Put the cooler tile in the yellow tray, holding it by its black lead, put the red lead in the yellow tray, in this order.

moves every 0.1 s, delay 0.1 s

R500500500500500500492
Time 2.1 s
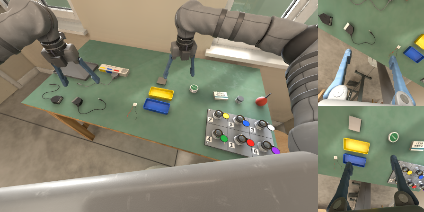C557 R527612370500600500599500513124e600547330 L414605351499600500599500513124e367555284

R495503497500501500500
R488507492500502500477
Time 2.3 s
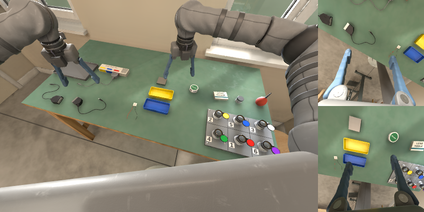C557 R527612370500600500599500513124e600547330 L414605351499600500599500513124e367555284

R475515484500504500500
R464522476500507500461
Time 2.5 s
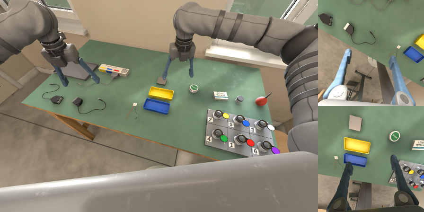C557 R524614368500600500599500512108e598548331 L414605351499600500599501513124e367555284

R455527470500509500500
R450530466500509500483
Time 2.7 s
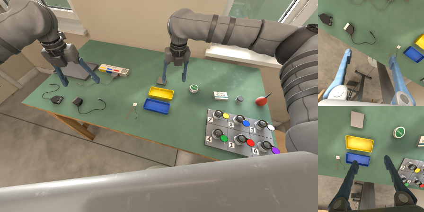C557 R517618364500600500600500507085e594549332 L414605351499600500599501513124e367555284

R447531465500509500500
R446532464500510501482
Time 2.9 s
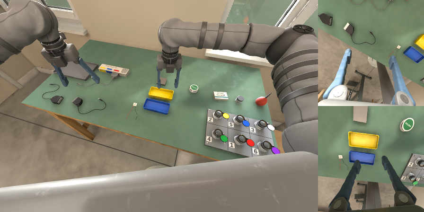C557 R511622360500600500600500503069e591550333 L414605351499600500599501513124e367555284

R446532464500510501500e457517510
R447531464500510501482e455518508
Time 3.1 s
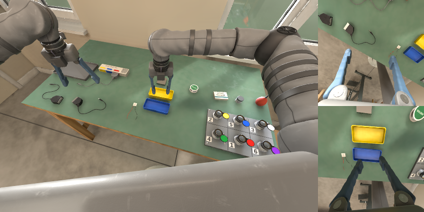C557 R500628353501600500600499496053e581553336 L414605351499600500599501513124e367555284

R447531464500510501500e452519506
R447531464500510501483e450519504
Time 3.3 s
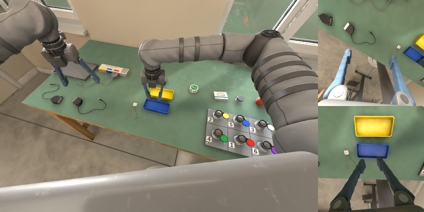C557 R492633347500600500600500491037e573555337 L414605351499600500599501513124e367555284

R447532464500510501500
R448531465500509501491
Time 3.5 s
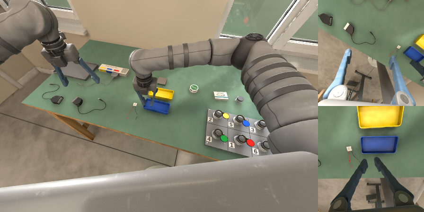C557 R485637343501600500599499486022e569557338 L414605351499600500599501513124e367555284

R454527469500508500500
R463522475500507500500
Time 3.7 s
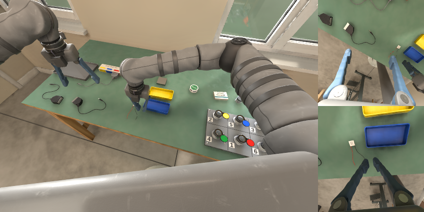C557 R475643336501600500598499480014e557561337 L414605351499600500599501513124e367555284

R475514483
R486508490
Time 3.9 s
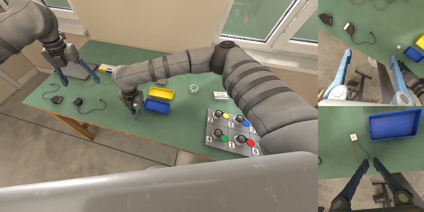C557 R471646332501600500597499477014e551563337 L414605351499600500599501513124e367555284

hold
hold
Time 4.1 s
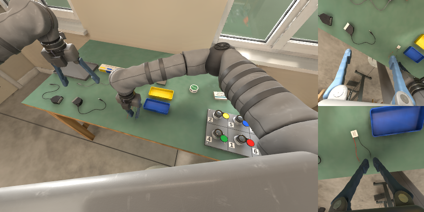C557 R469647331501600500597499476014e550563336 L414605351499600500599501513124e367555284

hold
R500502500
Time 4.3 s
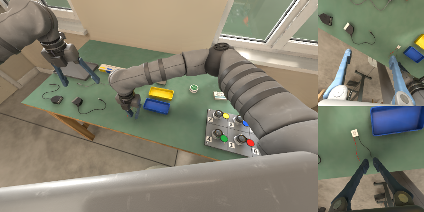C557 R469647331501600500597499476014e550563336 L414605351499600500599500513124e367555284

R501509501
R501518502
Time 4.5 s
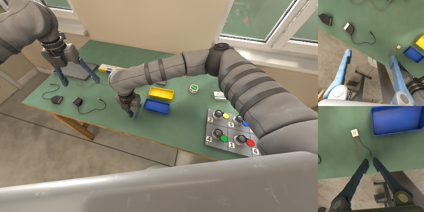C557 R469647331500600500597500476014e550564336 L414605351499600500599500513124e367555284

R502525502
R502528501
